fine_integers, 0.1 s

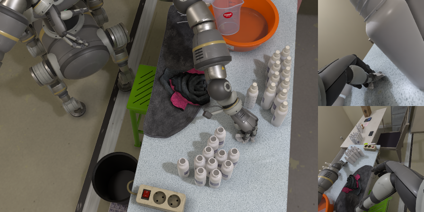R 544 33 348, 17 82 -55, 76 -46 -46, 81, tips 13 -10 103, 18 89 104, 3 90 105, -11 90 102, -24 88 86. L 970 341 12, 21 8 -98, -93 -29 -22, 0, tips 11 -40 104, 20 -42 105, 1 -41 106, -11 -38 102, -23 -40 92. Camera 1288 -39 1234, -42 14 -90, 48 87 -9
54398,3322,34757,-20626,-8534,-6752,8060,1253,-1036,10329,1775,8899,10427,330,8962,10528,-1055,8990,10218,-2367,8784,8576,96994,34062,1241,-23749,17502,-1833,0,1122,-4031,10426,1969,-4174,10546,150,-4085,10563,-1095,-3847,10247,-2320,-4012,9205

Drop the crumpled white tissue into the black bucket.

54407,3317,34753,-20622,-8529,-6751,8060,1252,-1034,10329,1776,8898,10428,330,8961,10529,-1056,8989,10218,-2367,8783,8577,96625,32518,1544,-23739,17500,-1843,0,1534,-6215,9400,1553,-2679,9843,377,-3332,10198,-1094,-3892,10211,-2313,-4010,9205
